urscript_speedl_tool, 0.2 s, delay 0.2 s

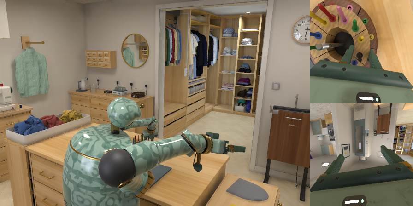R 283 375 854, 81 29 50, -57 21 79, 110. L -45 748 1784, -15 92 36, 92 0 39, 43. Base. Camera 1671, 0 23 97, 100 -1 0

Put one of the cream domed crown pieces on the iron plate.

speedl(in_tool([0.000, 0.000, 0.000, 0.00, 0.00, 0.00]), a=5) # right
rq_move(0) # right
speedl(in_tool([0.000, 0.000, 0.000, 0.00, 0.00, 0.00]), a=5) # left
rq_move(120) # left
set_base([0.000, 0.000, 0.00])
